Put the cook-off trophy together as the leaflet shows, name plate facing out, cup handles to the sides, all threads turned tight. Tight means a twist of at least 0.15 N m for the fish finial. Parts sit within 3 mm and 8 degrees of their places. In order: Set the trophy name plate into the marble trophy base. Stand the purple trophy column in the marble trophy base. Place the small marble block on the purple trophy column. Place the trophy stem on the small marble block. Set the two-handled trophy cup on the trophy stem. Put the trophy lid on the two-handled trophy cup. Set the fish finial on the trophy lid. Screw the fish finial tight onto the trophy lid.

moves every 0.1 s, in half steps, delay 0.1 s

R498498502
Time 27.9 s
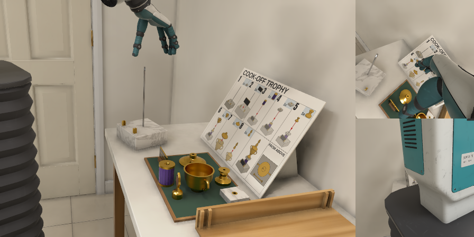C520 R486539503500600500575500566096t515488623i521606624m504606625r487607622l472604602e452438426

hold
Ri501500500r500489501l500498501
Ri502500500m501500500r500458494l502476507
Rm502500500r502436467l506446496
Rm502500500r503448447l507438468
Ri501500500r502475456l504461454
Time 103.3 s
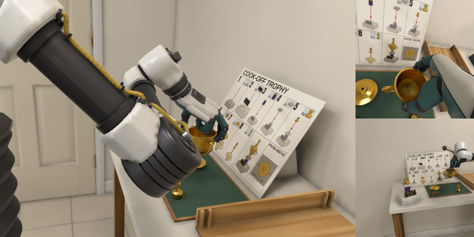C520 R523581458504596527599500487071t515502625i524589625m506588625r490541558l478541553e499557370

R479442596503484497500
R475440593503486497500
R472438590502486498500r499502499
R466436587502488498500
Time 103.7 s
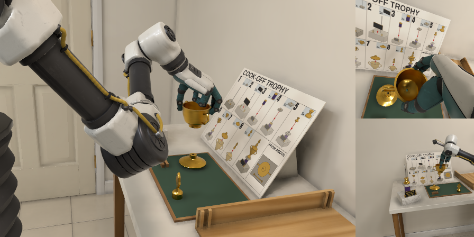C520 R520569477502596529600499498071t515502625i524589625m506588625r490541556l478542551e486563393

R461434584500490498500
R456432580500490498500
R452430577500492500500
R449432573500494500500
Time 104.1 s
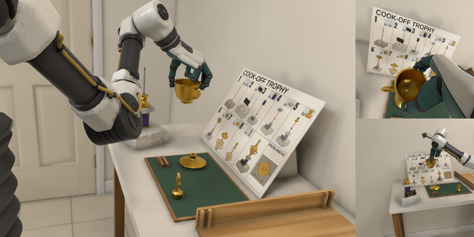C520 R513557494500596529600498506071t515502625i524589625m506588625r490543556l478542551e472558415

R445432572500494500500
R441436571498494500500
R437438570498494500500
R431446571500494500500
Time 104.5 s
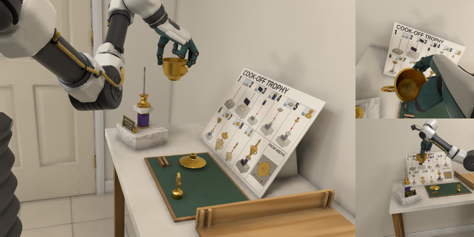C520 R502545509498596527599499510071t515502625i524589625m506588625r490543556l478542551e460547431

R427458572500496502500
R423480571500496502500
R426494568500496500500
R437506554500496500500
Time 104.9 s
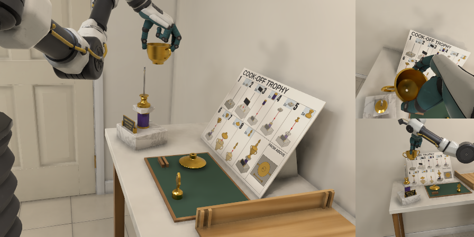C520 R488537524497597526599500513071t515502625i524589625m506588625r490543556l478542551e448533442

R453506539
R473504519
R489498506
hold
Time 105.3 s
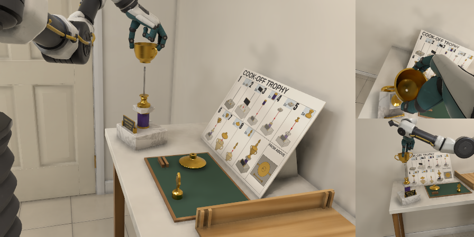C520 R479539533496597525599500515071t515502625i524589625m506588625r490543556l478542551e441527445

hold
hold
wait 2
R497496495
hold
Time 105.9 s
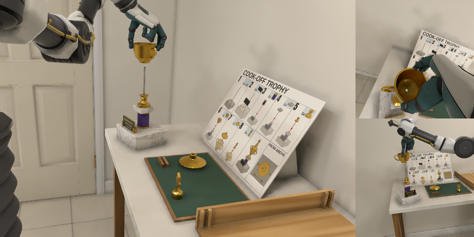C520 R478539533496597526599500515071t515502625i524589625m506588625r490543556l478542551e441527445

R497496495
hold
hold
R498498498
R499502496
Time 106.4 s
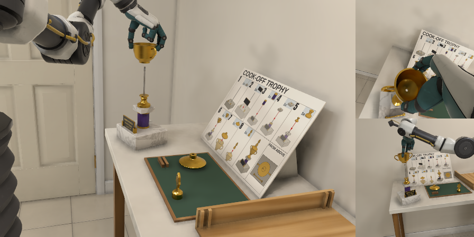C520 R478539533496597526599500515071t515502625i524589625m506588625r490543556l478542551e441527445

R499504494
R501506494500498500500
R501506496
R498506498
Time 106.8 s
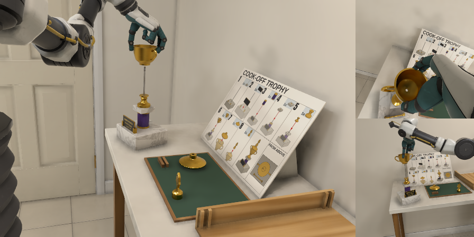C520 R479541532496597525599500516071t515502625i524589625m506588625r490543556l478542551e441528444

R497506497
R497506497
R499508496
R499508496
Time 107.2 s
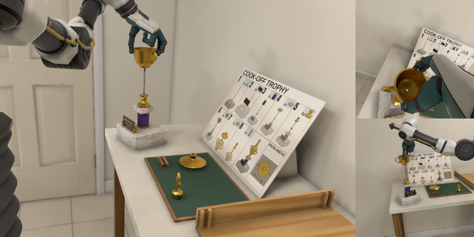C520 R479543532496597526599500516071t515502625i524589625m506588625r490543556l478542551e442530444

R498506498
R498506498
R497504497
hold
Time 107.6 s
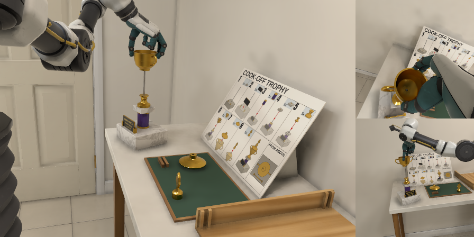C520 R479545532496597525599500516071t515502625i524589625m506587625r490543556l478542551e442531443

hold
R498496498
hold
R498500498
R498518498
R499542496i498485499m500486498
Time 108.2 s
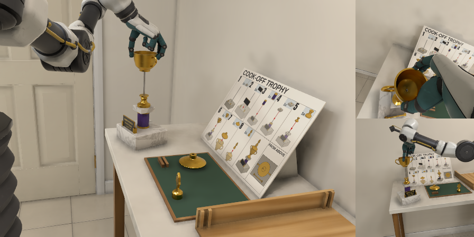C520 R479546532496597526599500516071t515502625i524589625m506587625r490543556l478542551e442531443

R497562495
R497566497
R497564497
R498554498
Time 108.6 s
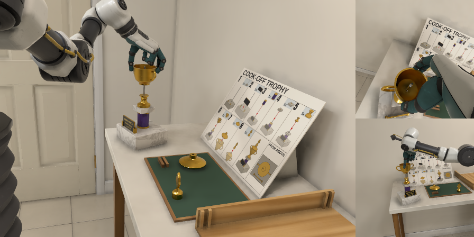C520 R479559532496597525599500516071t516502625i524588625m506587625r490543556l478542551e442537440

R498538498
R499526496
hold
hold
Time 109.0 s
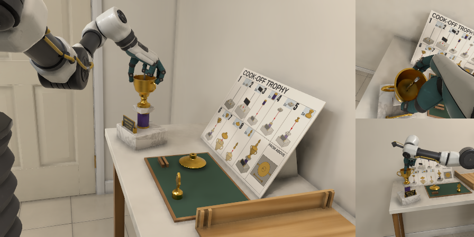C520 R479567532496597526599500516071t516502625i524588625m506587625r490543556l478542551e442540438

R498498498
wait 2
Rt500514500i499493500m500493499
Rt499500500i500500501m500499500
Rt500498500i500502500m500502500
Rt500496500i500504500m500504500
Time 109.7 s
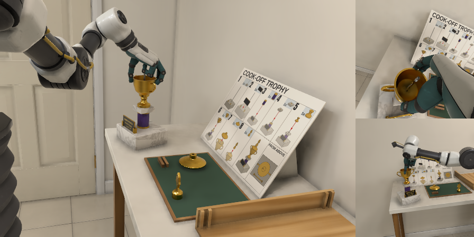C520 R479567532496597526599500516073t516500624i524589625m506588625r490543556l478542551e442540438

Rt500491500i500512500m500514500r500499502l500499501
Rt500489499i500512500m500515500r501497503l501497503
Rt500493499i500509499m500511500r500499505l501498505
Rt500499500r500499503
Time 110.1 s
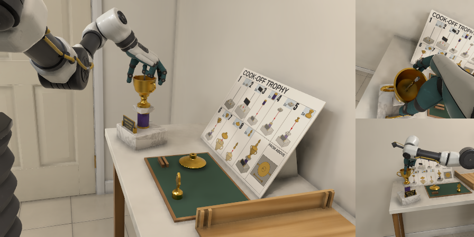C520 R479567532496597525599500516094t516491624i524601626m506600626r490542557l478540552e442540438

Rr500501505l500500503
Ri500501500r500499505l500501503
R497482493t499501500r500499505l500500503
R499460487
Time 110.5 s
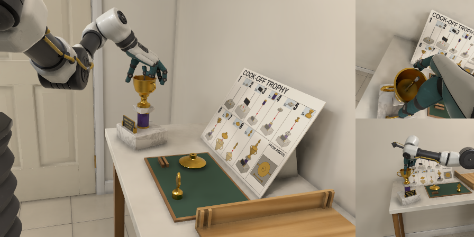C520 R479567532496597525599500516096t516490624i524602626m506604626r490541563l478539557e442540438

R503438478
R508424471l501500501
R522446458496494499500
R543494446494488499500
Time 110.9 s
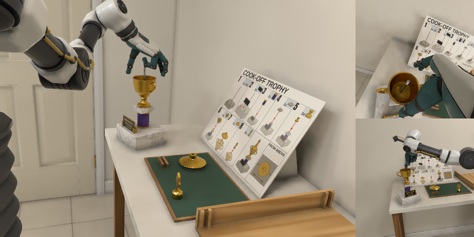C520 R480557529496597526599500516096t515491624i524603625m506604626r490540566l478539559e442540438

R559538437492486498500
R566554435491484496500
R564558434491484496500
R561558436492484498500
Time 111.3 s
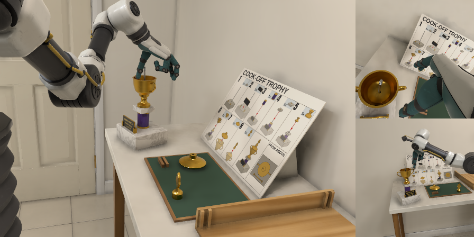C520 R491562517495598521597500525096t515491624i524603625m506604626r490540566l479539559e451550431

R561556436492484498500
R563556436493484496500
R563558436493484496500
R563558436493484496500
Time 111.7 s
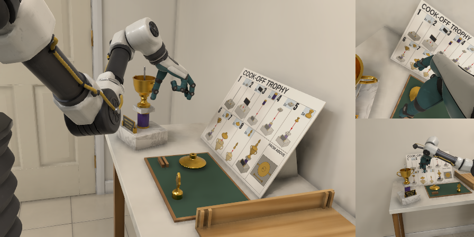C520 R503574505495599515593500536096t515491624i524603625m506604626r490540566l479539559e464560418

R561558436493484496500
R559556437493484496500
R551548446493486496500
R541536456495488497500
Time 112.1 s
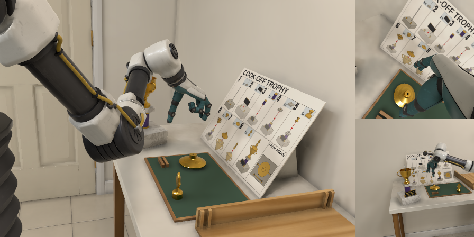C520 R516586492496600509589500546096t515491624i524603625m506604626r490540566l479539559e477564402

R525522471496492499500
R511508486
hold
hold
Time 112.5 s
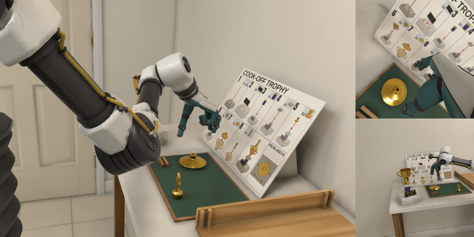C520 R523592486496600506586500551096t515491624i524603625m506604626r490540566l479539559e484564394

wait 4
R498496500
hold
hold
R498518502t500514501i500489500m500489500
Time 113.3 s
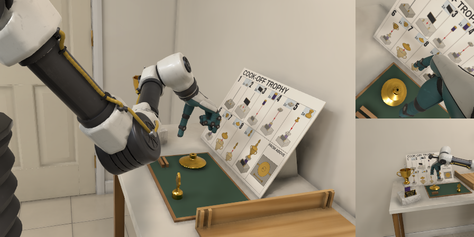C520 R523592486496600506586500551096t515491624i524603625m506604626r490540566l479539559e484564394

R497538503
R495556503t500513500i500490499m500489499
R495560505502500498500t500510500i500490500m500489500
R495558503t500512500i500488500m500488500
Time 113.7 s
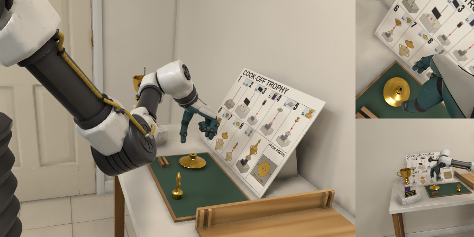C520 R522599487496600505586500551073t515504625i524591625m506593625r490540566l479539559e481565394

R496552501t500513500i500487500m500488500
R496540499i500490500m500489500
R496530499t501509499i500496500m500495499r500500499l500500499
R498514500t500501500i500497500m500496500r500501500l500500501
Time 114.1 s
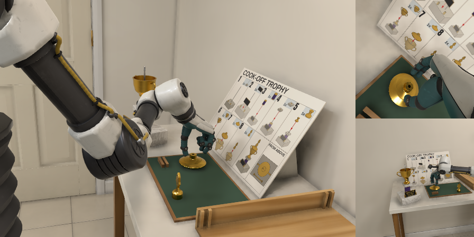C520 R522610488497600506586500551046t515517625i524577625m506579625r490540566l479539559e478567394

R498502500t501511498i499493499m500494499r500500499l500500499
R498496500t502525493i499485497m500486496r500500497l500500498
Rt500498500i500501500m500500501r500499500l500500501
Rt499490502r500500501l500500501
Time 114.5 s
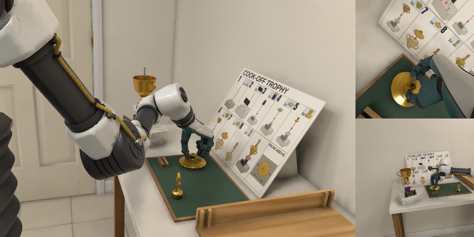C520 R522612488497600506586500551025t516529623i523569624m506570624r490540565l479539558e477568395

Rt499482503m500507502
Rt499493501
R500496500t500498500
R505496503
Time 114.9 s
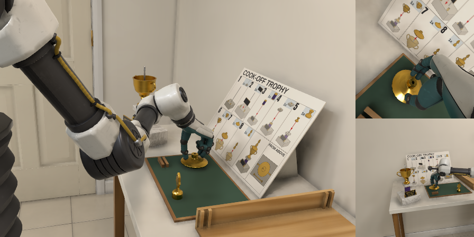C520 R522612488497600506586500551041t515518624i523575625m506574625r490540566l478539559e477568395

R507494506
hold
hold
hold
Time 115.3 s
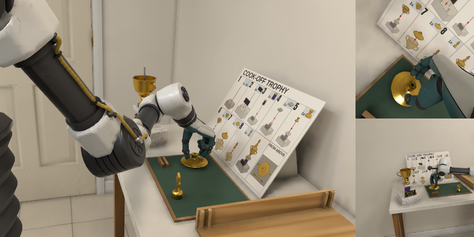C520 R523612489497600506586500551040t515519624i523575625m506574625r490540566l478539559e477567396

Rt500505500i500495500m500496500
hold
Rt500505500m500496500
Rt500504500i500495500m500496500
Rt500504500i500495500m500496500
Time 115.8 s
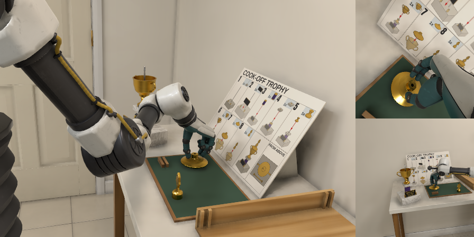C520 R523612489497600506586500551032t515523624i523570625m506570625r490540566l478539559e477567396

Rt500504500m500496500
Rt500504500i500495500m500496500
Rt500504500i500495500m500496500
Rt500504500i500495500m500496500
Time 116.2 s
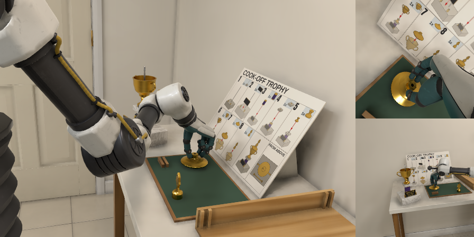C520 R523612489497600506586500551022t515528624i523565625m506565625r490540566l478539559e477567396

Rt500504500i500495500m500496500
Rt500499500i500499500m500496500
Rm500496501
Ri500500499m500495500
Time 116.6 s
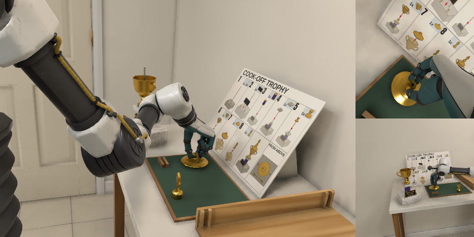C520 R523612489497600506586500551016t515530625i524561626m506561625r490540566l478539559e477567396

Rt500503499i500498499m500500499
Rt500509498i499496499m500499498r500500499l500500499
Rt501511497i499495499m500499498r500500497l501500497
R498492500t501510498m500497499
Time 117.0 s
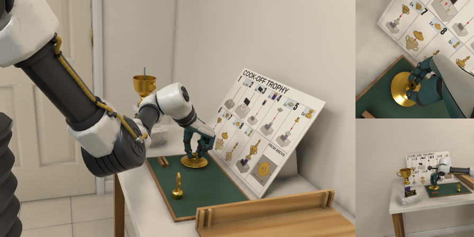C520 R523612489497600506586500551016t515529624i524561625m506559625r490540566l478539559e477567396

R498470500t501511497i499494498m500496498r500500497
R498442500t501512497i499493498m500495498r500500497l501500498
R498416500i499492498l501500498
R496400501t502513497m499494498r500500497l500500498
